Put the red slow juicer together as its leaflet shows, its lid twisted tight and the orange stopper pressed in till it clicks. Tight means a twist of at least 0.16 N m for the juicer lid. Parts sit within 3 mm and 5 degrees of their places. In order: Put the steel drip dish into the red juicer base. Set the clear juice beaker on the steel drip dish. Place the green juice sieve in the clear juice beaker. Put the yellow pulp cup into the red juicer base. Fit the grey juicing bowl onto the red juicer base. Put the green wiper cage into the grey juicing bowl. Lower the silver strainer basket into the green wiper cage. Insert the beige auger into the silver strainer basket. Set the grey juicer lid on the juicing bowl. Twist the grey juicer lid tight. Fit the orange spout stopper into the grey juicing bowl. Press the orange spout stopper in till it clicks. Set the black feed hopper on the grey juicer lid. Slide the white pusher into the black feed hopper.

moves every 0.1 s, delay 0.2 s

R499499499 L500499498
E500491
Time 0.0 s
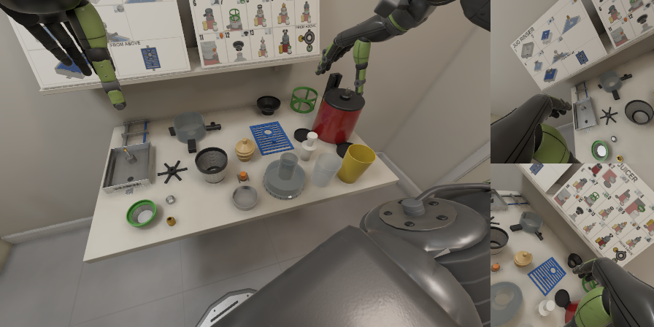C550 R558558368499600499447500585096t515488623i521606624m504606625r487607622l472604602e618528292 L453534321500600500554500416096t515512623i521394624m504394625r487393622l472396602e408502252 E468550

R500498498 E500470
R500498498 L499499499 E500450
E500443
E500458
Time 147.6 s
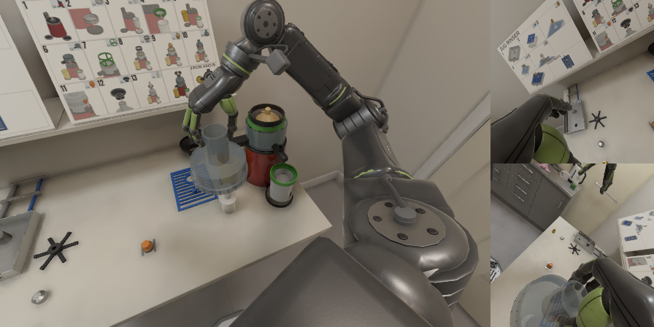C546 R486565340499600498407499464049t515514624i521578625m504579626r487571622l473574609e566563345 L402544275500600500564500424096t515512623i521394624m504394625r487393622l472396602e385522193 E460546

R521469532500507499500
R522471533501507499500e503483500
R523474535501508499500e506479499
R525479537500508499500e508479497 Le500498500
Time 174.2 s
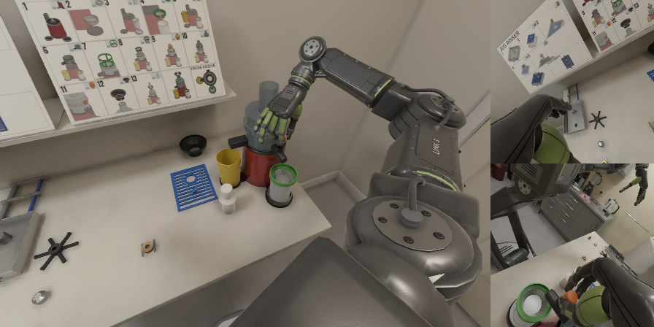C546 R530589366499599488430491430010t521536624i523562624m502560622r487615618l466618591e589554334 L402544275500600500564500424096t515512623i521394624m504394625r487393622l472396602e384522192 E460546

hold
R499499499
hold
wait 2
R499499497
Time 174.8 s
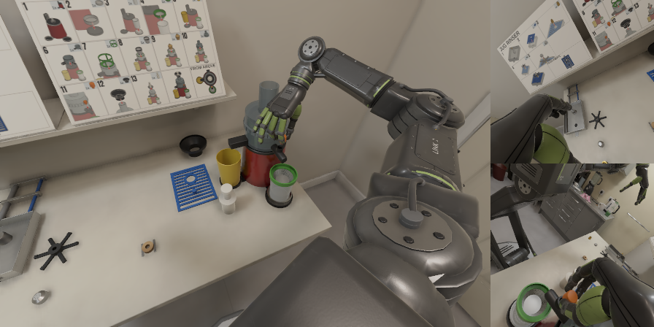C546 R529589367499599488430491430010t521536624i523562624m502560622r487615618l466618591e589554334 L402544275500600500564500424096t515512623i521394624m504394625r487393622l472396602e384522192 E460546

R497501496
R497502497
R498503498
R499503498
R500504498
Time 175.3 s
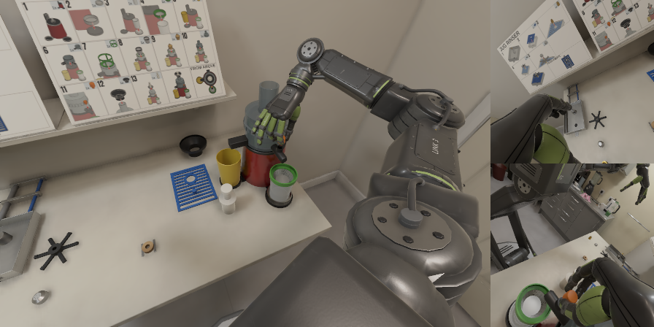C546 R529590366499599488430491430010t521536624i523562624m502560622r487615618l466618591e589554334 L402544275500600500564500424096t515512623i521394624m504394625r487393622l472396602e384522192 E460546

R500504499
R500504499
R500504499
R500504498
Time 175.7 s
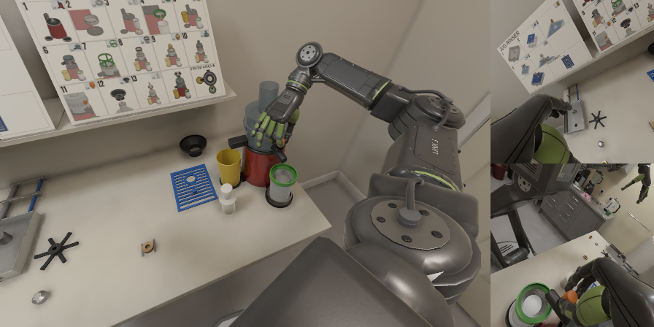C546 R529592366499599489430491430010t521536624i523562624m502560622r487615618l466618591e589554334 L402544275500600500564500424096t515512623i521394624m504394625r487393622l472396602e384522192 E460546

R500503498501500500500
R500503499
R500503499
R500504498
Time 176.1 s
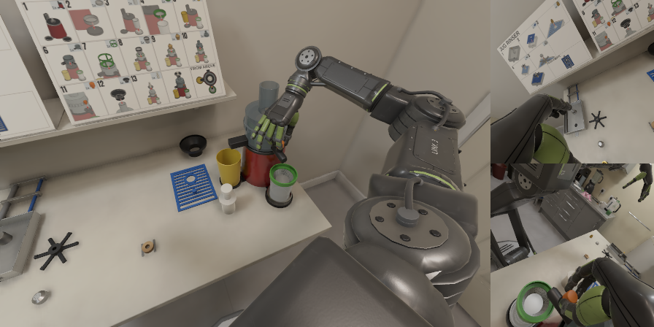C546 R529594366499599489429492430010t521536624i523562624m502560622r487615618l466618591e590555334 L402544275500600500564500424096t515512623i521394624m504394625r487393622l472396602e384522192 E460546

R500506499
R500508499
R500509499
R500511500
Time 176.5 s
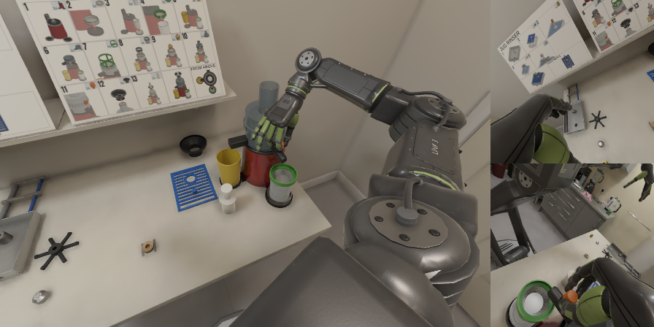C546 R529595366499599489430492429010t521536624i523562624m502560621r487615618l466618591e590555334 L402544275500600500564500424096t515512623i521394624m504394625r487393622l472396602e384522193 E460546

R500512500
R499513500
R500500501m502490495l499499501
hold
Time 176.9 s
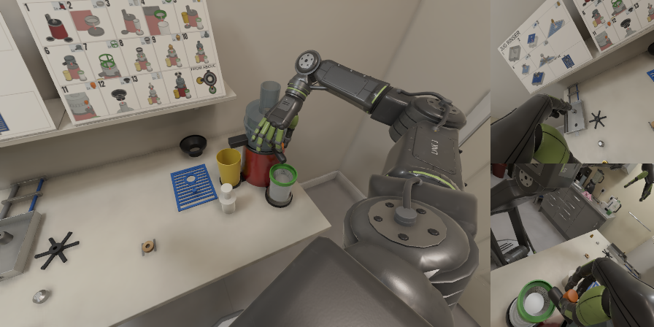C545 R529596366498599490430491429009t521537623i523562624m502560621r487615618l466618591e590555334 L402544275500600500564500424096t515512623i521394624m504394625r487393622l472396602e384522193 E460546

hold
Rm502489495
hold
hold
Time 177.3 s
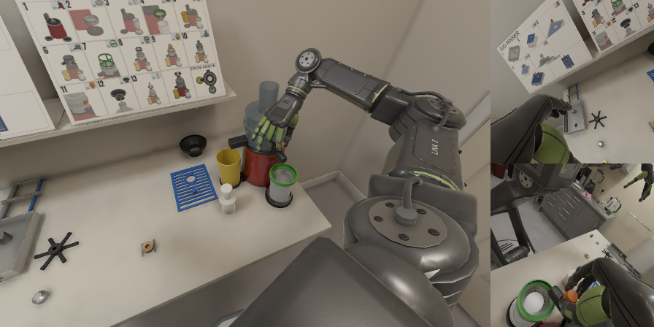C546 R529595366499599489430492429010t521537623i523562624m502561621r487615618l465617592e590555334 L402544275500600500564500424096t515512623i521394624m504394625r487393622l472396602e384522193 E460546

R500501499
R500500499
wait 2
Rt493491499i500508499m500508498l501501499
Rt492482498i499508499
R500500499t493482498i499508499m501508498
Rt497482498i499510499m500510499
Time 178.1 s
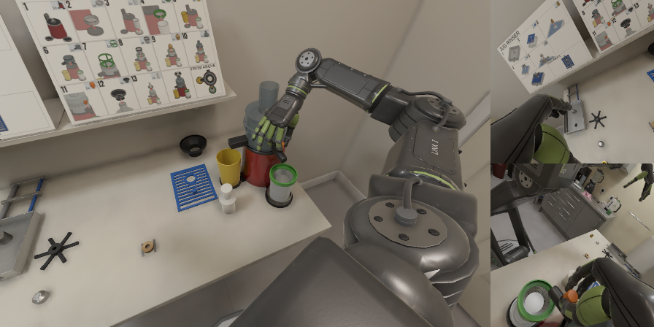C546 R529595366499599489430492430010t521537623i523562624m502561621r487615618l465617592e590555334 L402544275500600500564500424096t515512623i521394624m504394625r487393622l472396602e384522193 E460546

Rt498494501i500508501m501510503
Rt498501502i500504502m501505504
Rt498506502i499499502m502499503
Rt499505502i499498502m501498503
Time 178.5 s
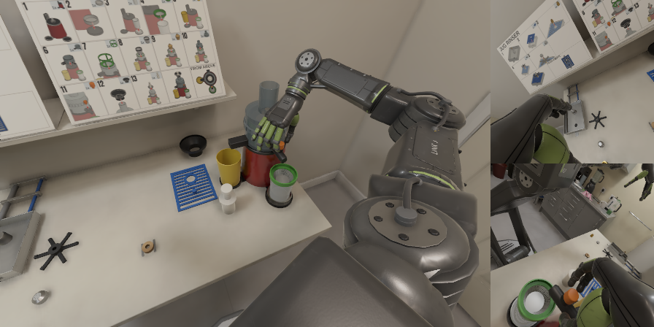C546 R529596366499599489430492429043t514516621i522575622m502574619r487615618l466618591e590555334 L402544275500600500564500424096t515512623i521394624m504394625r487393622l472396602e384522192 E460546

Rm501500503
hold
Rm500500501
hold
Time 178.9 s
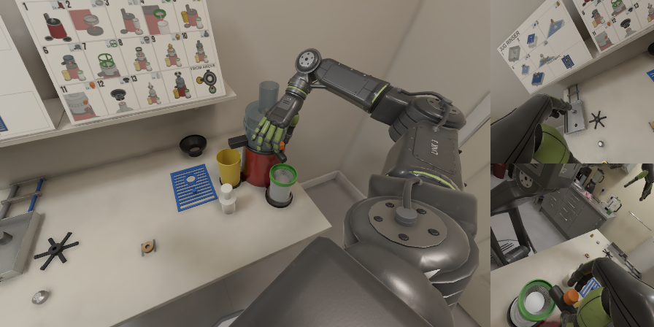C546 R529596366499599489430492429038t512521624i521575625m504575623r487615618l466618591e590555334 L402544275500600500564500424096t515512623i521394624m504394625r487393622l472396602e384522192 E460546

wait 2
R500493499
R500486499
R500482498
R500482498
R500487498
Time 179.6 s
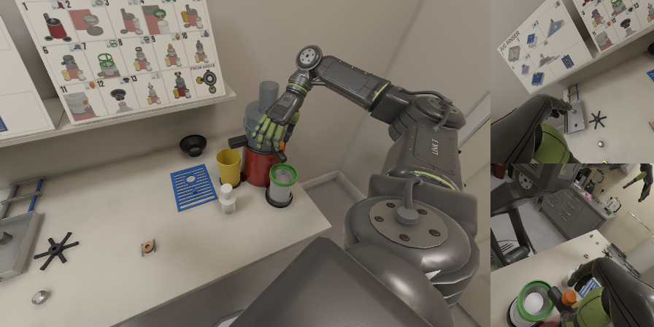C546 R529593366499599489430492429038t512522624i521575626m504575625r487615618l466618591e590555334 L402544275500600500564500424096t515512623i521394624m504394625r487393622l472396602e384522192 E460546

hold
R500499499
hold
R500498498t503498500i500499500r501489503l506497503
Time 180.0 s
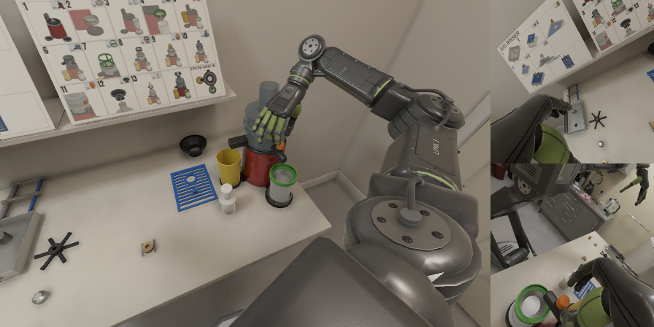C546 R529588366499599489430492429038t512522624i521575626m504575625r487615618l466618591e589554334 L402544275500600500564500424096t515512623i521394624m504394625r487393622l472396602e384522192 E460546

R501495495502500501500m500499500r501460503l506463518
R502492493503500502500t503498500
R501492496503500502500l502471511
R499493501503500502500l501488502
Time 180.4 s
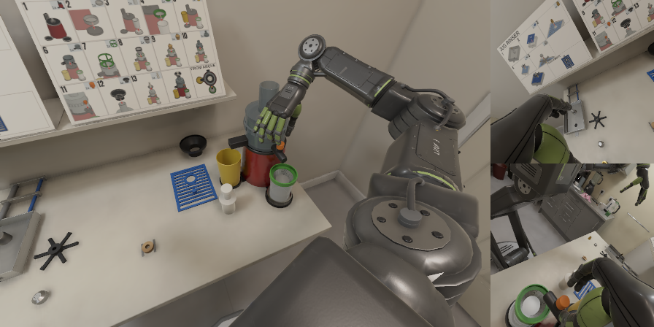C546 R529587365499600490430492429039t514521624i521574626m504575625r488601622l470610598e590554333 L402544275500600500564500424096t515512623i521394624m504394625r487393622l472396602e384522192 E460546

R498496502l501494500
hold
hold
hold
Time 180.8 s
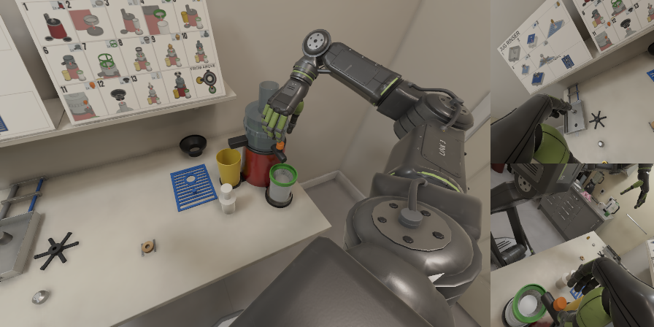C546 R529585366496600494430493429039t515520624i521574626m504574625r488575621l472580609e591553333 L402544275500600500564500424096t515512623i521394624m504394625r487393622l472396602e384522193 E460546

hold
hold
hold
R500498498
hold
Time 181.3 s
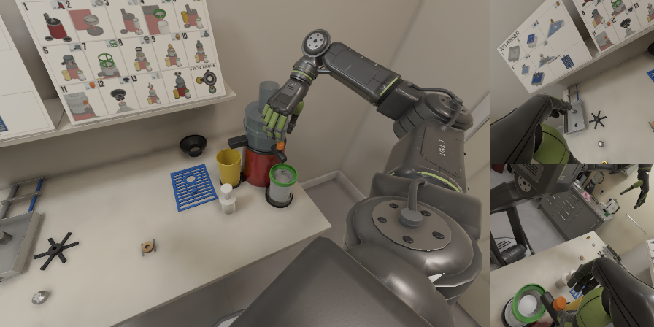C546 R529585366496600494430493429039t515520624i521574626m504574625r488575621l472577609e591553333 L402544275500600500564500424096t515512623i521394624m504394625r487393622l472396602e384522192 E460546

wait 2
R499505498
R498512497
R498515497500501501500
R499515498
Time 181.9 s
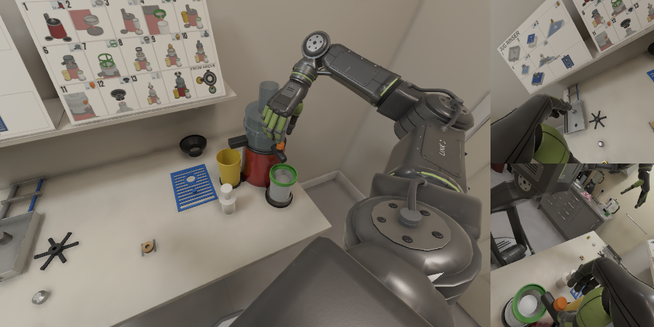C546 R529587365496600494430493429039t515520624i521574626m504574625r488575621l472577609e591553333 L402544275500600500564500424096t515512623i521394624m504394625r487393622l472396602e384522192 E460546

R500512498501500500500
R500508498
R500503499
R500500499
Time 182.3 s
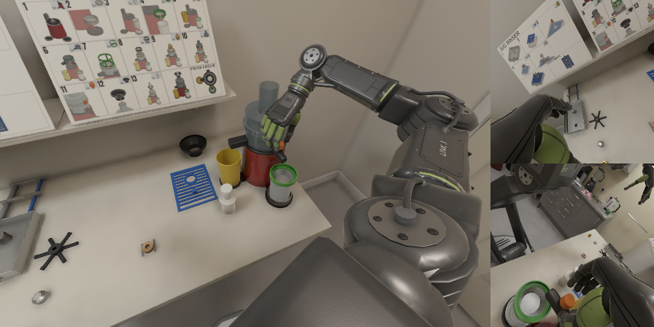C546 R528593365496600494430493429039t515520624i521574626m504574625r488575621l472577609e592554332 L402544275500600500564500424096t515512623i521394624m504394625r487393622l472396602e384522192 E460546

hold
hold
Rt501514500i500492501m500491501r500516500l503501501
Rt503527496i501483496m500484494r500517501l503513498
Rt504530493i501483496m500484494r500517500l500515497
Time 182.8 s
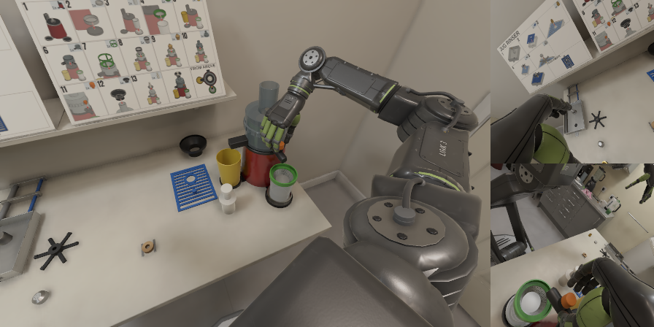C546 R528594365496600494429493429039t515520624i521574626m504574625r488575621l472577609e593554332 L402544275500600500564500424096t515512623i521394624m504394625r487393622l472396602e384522192 E460546

Rt505532488i500484495m501485493r499517498l497515497
Rt505535484i498484494m501486492r499516497l495514495
Rr499513498l496514494
Ri498485493m501486492r500508499l496513493
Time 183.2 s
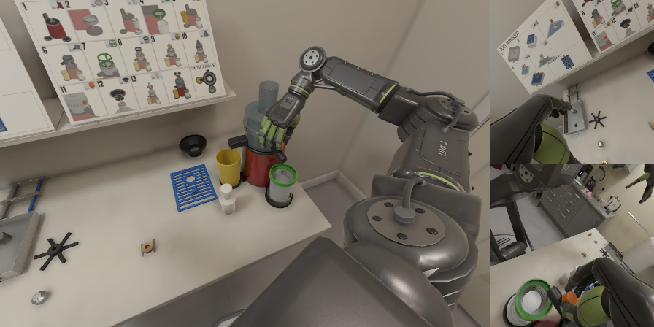C546 R528594365496600495429493430012t517534624i523561624m504562622r487599621l472594606e592554331 L402544275500600500564500424096t515512623i521394624m504394625r487393622l472396602e384522192 E460546

Rr500506499l497513492
Rr500506499l497512491
Rt503534484r500505499l497509492
hold
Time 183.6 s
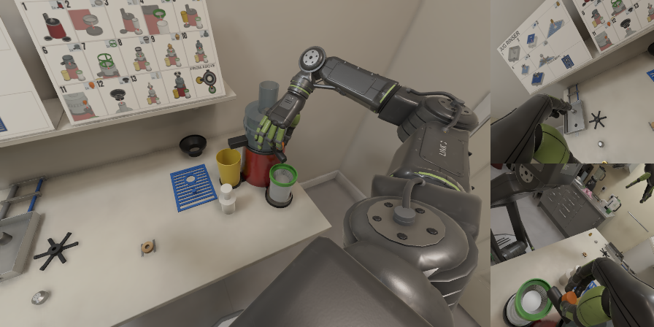C546 R528594365496600495429493430012t518534624i523561623m504562622r487611619l467611598e593554331 L402544274500600500564500424096t515512623i521394624m504394625r487393622l472396602e384522192 E460546

hold
R501498498
R503499499
R503499499
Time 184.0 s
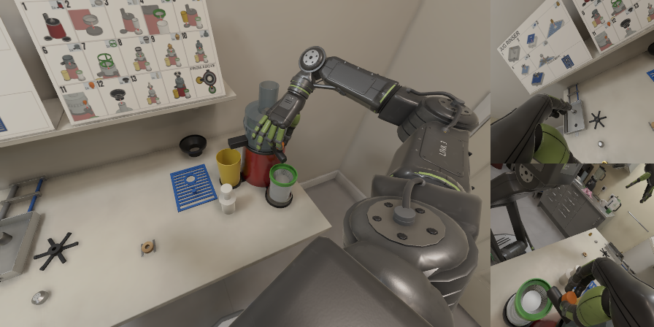C546 R528594365496600495429493430012t518534624i523561623m504562622r487615619l465617591e593554331 L402544274500600500564500424096t515512623i521394624m504394625r487393622l472396602e384522192 E460546

hold
hold
hold
R501499499
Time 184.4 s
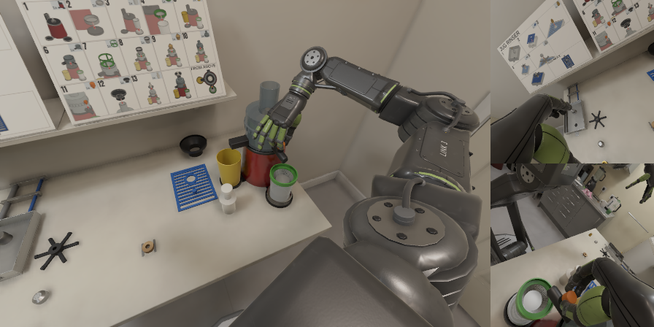C546 R530594366496600495430493429012t518535624i523562624m504563622r487615619l465618591e593554331 L402544275500600500564500424096t515512623i521394624m504394625r487393622l472396602e385522192 E460546

R502499499
hold
R501499499
hold
hold
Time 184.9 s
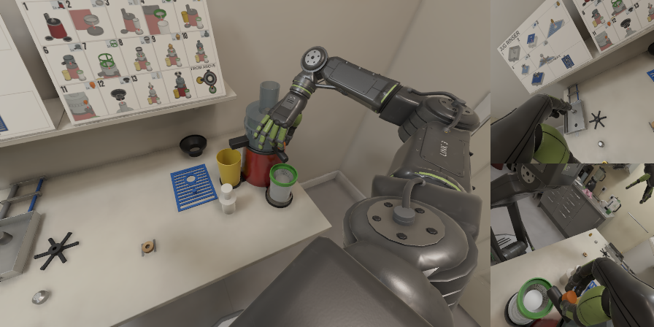C546 R530594366496600495430493429012t518536624i523562624m504563622r487615619l465618591e593554331 L402544275500600500564500424096t515512623i521394624m504394625r487393622l472396602e385522192 E460546

Rt499513495i500502499m500502499l500500501
Rt495481498i500508499m500508498
Rt496482498i499508499m501508498
Rt497480498i498508498m502508497
Rt498489500i499510500m501511501
Rt499499502i500506502m499506504
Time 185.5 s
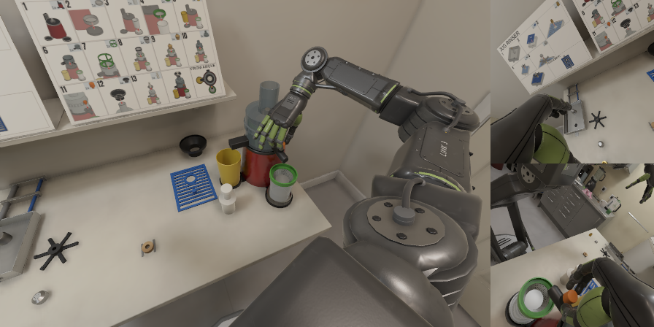C546 R530594366496600494430493429021t516531623i523567623m504568620r487615619l465618592e593554331 L402544275500600500564500424096t515512623i521394624m504394625r487393622l472396602e384522192 E460546

Rt499504502i500500502m499500503
Ri500498502m499497503
Rm500498502
Rt500502500
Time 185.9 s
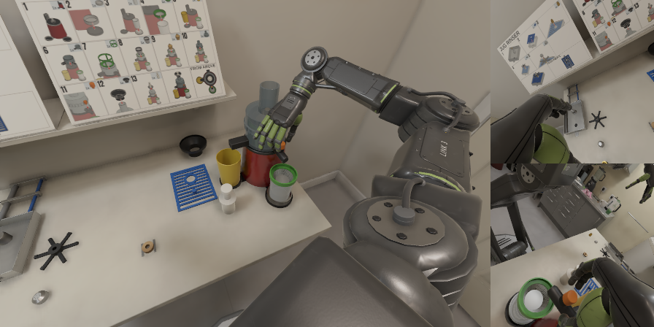C546 R530594366496600494429493429044t513517624i522577624m504577623r487615619l465618592e593554331 L402544275500600500564500424096t515512623i521394624m504394625r487393622l472396602e384522192 E460546

hold
Rm500500501
R500498499
R500492499
R500486498
R500482498
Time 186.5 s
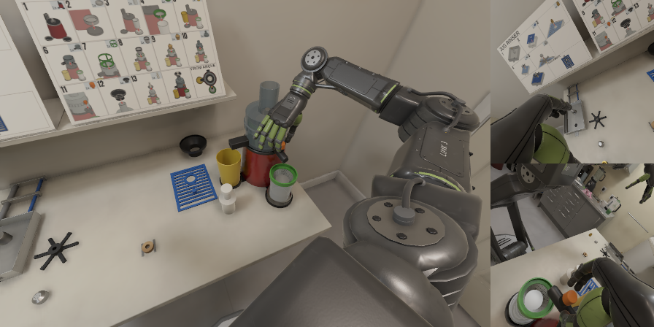C546 R530594366496600494429493429039t513521624i521575625m504576625r487615619l465618592e593554331 L402544275500600500564500424096t515512623i521394624m504394625r487393622l472396602e384522192 E460546

R500481498
R499488499
hold
hold
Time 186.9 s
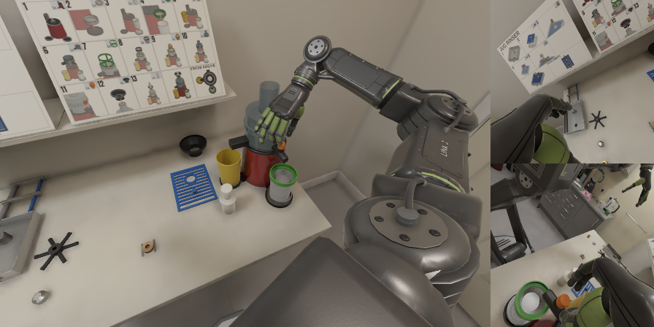C546 R530587366495600495430493429039t513521624i521575625m504576625r487615619l465618592e592553332 L402544275500600500564500424096t515512623i521394624m504394625r487393622l472396602e384522192 E460546

hold
R497497494500503500500t502500501i500496501m500495500r501489503l507496503
R493495489500508500500r501483503l507491508
R489493486500512501500l506490508
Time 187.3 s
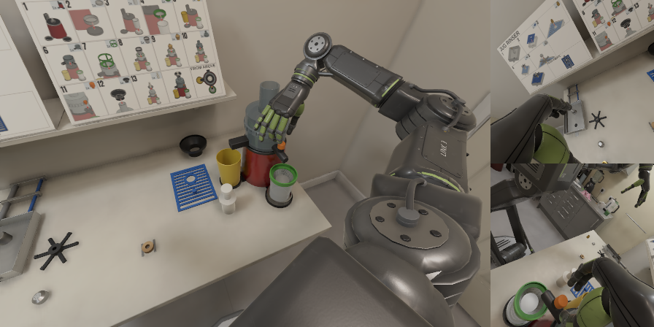C546 R530587366496600494429493429039t513521624i521575625m504576625r487615619l465618592e592553332 L402544275500600500564500424096t515512623i521394624m504394625r487393622l472396602e384522192 E460546

R485493485499514501500t501501500r500488501l502490508
R481495485499516501500r500488500l501491506
R478497487500518501500t500502500r500488500l500490506
R476499490500518501500t500500499i499498499m500499499r500485500l500488506
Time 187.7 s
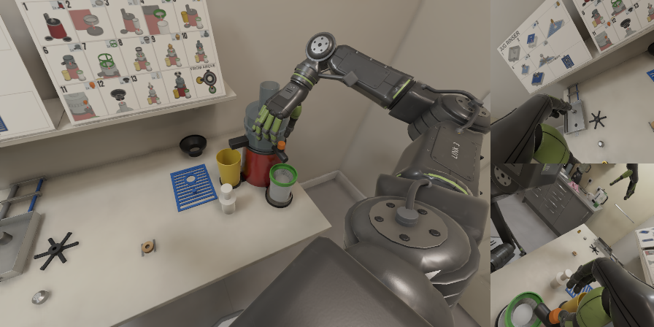C546 R525585361494600494419492442034t515521625i521571626m504571625r488598622l472607600e596552329 L402544275500600500564500424096t515512623i521394624m504394625r487393622l472396602e384522192 E460546

R475502493499518502500t501509498i499493498m500496499r500482500l500479505
R475504496499518503500t500502499i500497499m500499499r500492500l500495502
R473506499500519503500t501511498i500494499m500497500r500491500l500490501
R472509502500518502500t499496501i500504501m500502501l500488500
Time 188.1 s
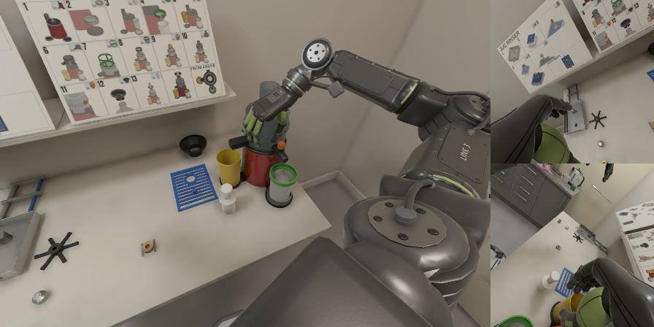C546 R516585358492600495408491463032t515523624i521570625m504570625r488583622l472595607e599550326 L402544275500600500564500424096t515512623i521394624m504394625r487393622l472396602e384522193 E460546

R471511504500518502500
R471512506501518503500
R471512507501518503500
R472513508501519502500l500499500
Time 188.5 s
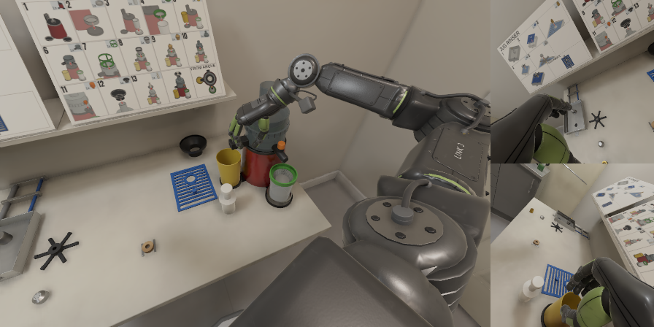C546 R502589358488599497401488494027t515526624i521568625m504569625r488571622l472576609e597552328 L402544275500600500564500424096t515512623i521394624m504394625r487393622l472396602e384522193 E460546

R472513509501519502500
R472514510501518503500e484507513
R471515510502518503500
R472514511502519502500
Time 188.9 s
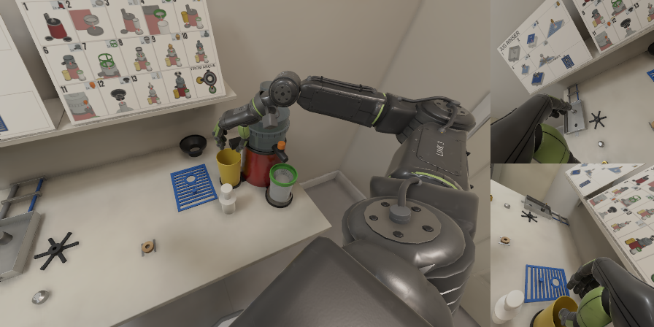C546 R490595362485599502403485521031t515523624i521570625m504570625r488571622l472573609e591555333 L402544275500600500564500424096t515512623i521394624m504394625r487393622l472396602e384522193 E460546

R473516513502519502500
R473517516503519503500
R473518517503519502500
R473519519502519502500
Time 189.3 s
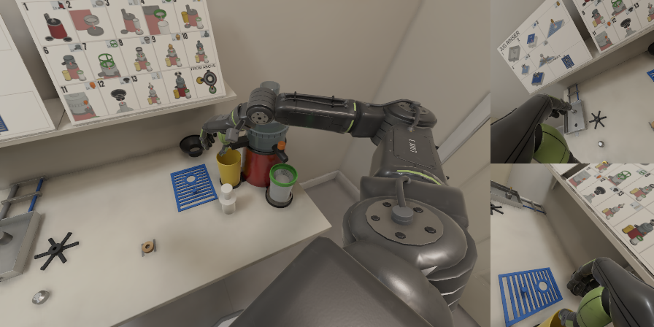C546 R477602368483598508413481546031t515523624i521570625m504570625r488571622l472573609e582560339 L402544275500600500564500424096t515512623i521394624m504394625r487393622l472396602e385522192 E460546

R473520522502519502500
R474521527503519501500
R474522530503519501500e458521506
R475523535503518501500e456518504
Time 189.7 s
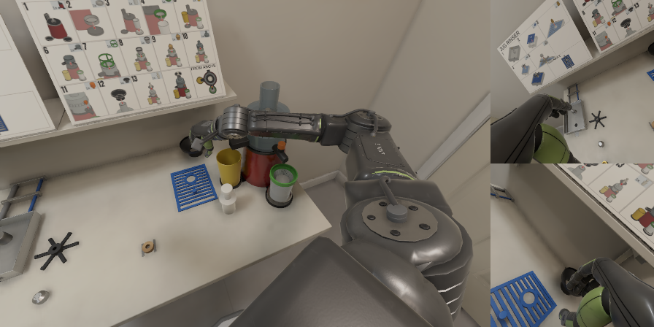C546 R466610375482597514428477565031t515523624i521570625m504570625r488571622l472573609e567569344 L402544275500600500564500424096t515512623i521394624m504394625r487393622l472396602e385522192 E460546

R476524538503517501500e455515502
R481520535503515501500e459514499
R486515529502511500500e466510498
R491511521502508499500
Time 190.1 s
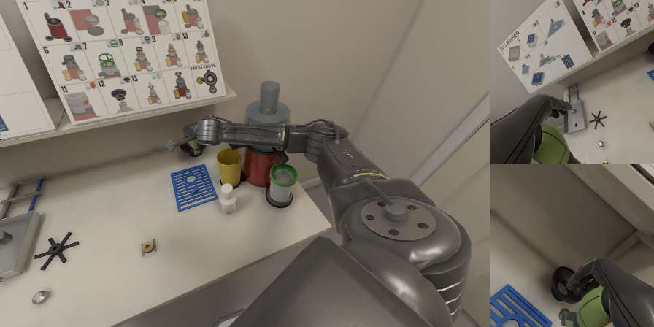C546 R453622391485596522450474583032t515523624i521570625m504570625r488571622l472573609e549577346 L403544274500600500564500424096t515512623i521394624m504394625r487393622l472396602e385522192 E460546

R494507514502505500500
R498503508501503500500
hold
hold
